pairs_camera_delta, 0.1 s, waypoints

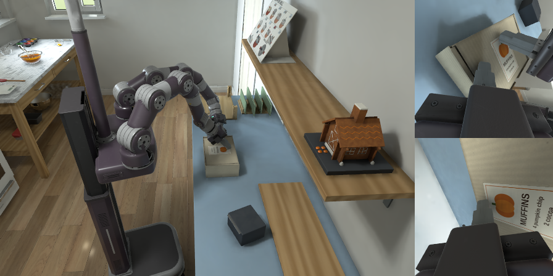R 112 43 1491, 64 60 47, -76 55 33, 0. L 82 -14 1577, 23 92 -32, -58 -13 -80, 0. Base. Camera 997, 0 -82 -58

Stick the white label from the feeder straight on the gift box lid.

R: position x=+2 y=+2 z=+1 rotation rx=+0.1 ry=+0.0 rz=-0.1 grip=+1 | L: position x=-1 y=+4 z=+1 rotation rx=+0.3 ry=-0.3 rz=-0.2 | base forward=+0 left=+0 turn_left=+0.0
